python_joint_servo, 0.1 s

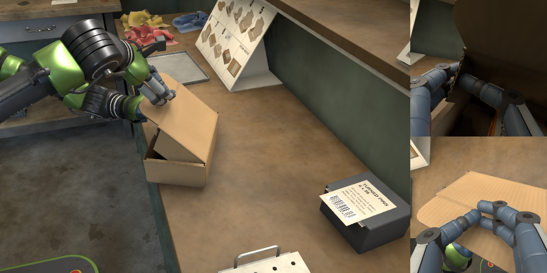R joints -19 -7 114 44 -61 91, 520 5 179, 58 21 -78, 5 -97 -23, 0, tips 0 -5 141, 12 7 144, -12 5 142. L joints -12 -7 72 131 -47 -43, 575 73 113, 99 -9 6, -10 -99 14, 0, tips 0 -15 134, 12 -25 146, -12 -29 146. Torso joints 756. Base. Camera 436 -661 554, 20 78 -60, 97 -25 0
right.servo_j([-0.337, -0.123, 1.998, 0.770, -1.059, 1.597])
right.gripper.move(0.000)
right.move_thumb(0.000, -0.005, 0.141)
right.move_index(0.012, 0.007, 0.144)
right.move_middle(-0.012, 0.005, 0.142)
left.servo_j([-0.203, -0.123, 1.249, 2.285, -0.814, -0.746])
left.gripper.move(0.000)
left.move_thumb(0.000, -0.015, 0.134)
left.move_index(0.012, -0.025, 0.146)
left.move_middle(-0.012, -0.029, 0.146)
torso.move(0.756)
base.move(0.000, 0.000, 0.000)

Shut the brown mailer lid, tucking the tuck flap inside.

right.servo_j([-0.368, -0.196, 1.988, 0.798, -0.896, 1.425])
right.move_thumb(0.000, -0.006, 0.142)
right.move_middle(-0.012, 0.008, 0.144)
left.servo_j([-0.199, -0.123, 1.253, 2.272, -0.816, -0.735])
left.move_thumb(0.000, -0.029, 0.121)
left.move_index(0.012, -0.005, 0.140)
left.move_middle(-0.012, -0.010, 0.140)
